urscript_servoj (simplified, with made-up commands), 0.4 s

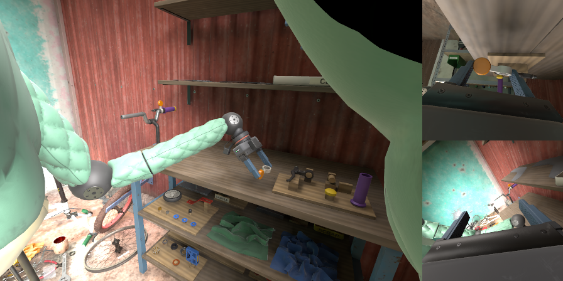R joints 37 20 -13 111 -80 73 -17, 740 -56 1305, 3 100 -7, 94 -5 -33, 110. L joints 24 12 -22 93 58 -86 117, 787 22 872, 7 -69 -72, 100 1 9, 80. Torso joints 811. Base. Camera 152 -271 1183, 72 63 -29, 66 -75 3
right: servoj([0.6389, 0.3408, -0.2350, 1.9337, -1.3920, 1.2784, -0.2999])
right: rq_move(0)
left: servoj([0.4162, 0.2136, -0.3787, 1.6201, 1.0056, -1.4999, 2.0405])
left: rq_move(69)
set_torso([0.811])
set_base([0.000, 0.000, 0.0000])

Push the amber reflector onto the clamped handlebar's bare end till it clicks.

left: servoj([0.4242, 0.3543, -0.4442, 1.7488, 0.9097, -1.5644, 1.9900])
left: rq_move(92)
